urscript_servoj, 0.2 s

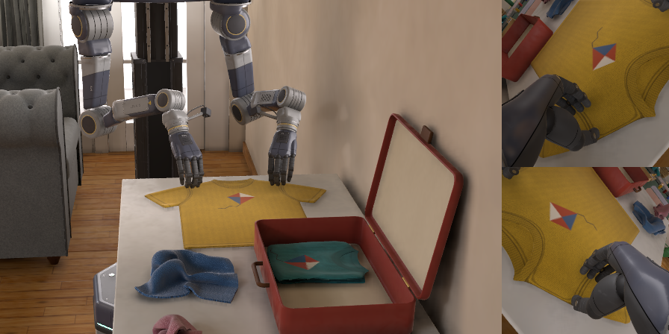R joints -28 7 -17 101 -16 -76 29, 398 41 28, 0 0 -100, 96 28 0, 36, tips 15 21 124, 21 72 125, 4 73 125, -12 73 122, -28 75 109. L joints 99 15 -79 104 39 -78 -40, 420 284 28, 0 0 -100, -90 44 0, 35, tips 15 -22 125, 21 -72 126, 4 -72 126, -12 -73 122, -28 -75 109. Torso joints 563. Base. Camera 2482 -266 858, -91 21 -35, 22 98 2
servoj([-0.4937, 0.1240, -0.2986, 1.7701, -0.2757, -1.3215, 0.5090]) # right
rq_move(160) # right
set_thumb([0.015, 0.021, 0.124]) # right
set_index([0.021, 0.072, 0.125]) # right
set_middle([0.004, 0.073, 0.125]) # right
set_ring([-0.012, 0.073, 0.122]) # right
set_little([-0.028, 0.075, 0.109]) # right
servoj([1.7193, 0.2552, -1.3862, 1.8210, 0.6784, -1.3624, -0.6995]) # left
rq_move(161) # left
set_thumb([0.015, -0.022, 0.125]) # left
set_index([0.021, -0.072, 0.126]) # left
set_middle([0.004, -0.072, 0.126]) # left
set_ring([-0.012, -0.073, 0.122]) # left
set_little([-0.028, -0.075, 0.109]) # left
set_torso([0.563])
set_base([0.000, 0.000, 0.0000])

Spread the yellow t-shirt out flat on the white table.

servoj([-0.4926, 0.1129, -0.2984, 1.7526, -0.2802, -1.2932, 0.5154]) # right
rq_move(159) # right
set_thumb([0.015, 0.022, 0.124]) # right
servoj([1.7219, 0.2150, -1.3637, 1.8033, 0.6538, -1.3628, -0.7426]) # left
rq_move(160) # left
set_index([0.021, -0.073, 0.126]) # left
set_middle([0.004, -0.073, 0.126]) # left
set_little([-0.027, -0.074, 0.109]) # left
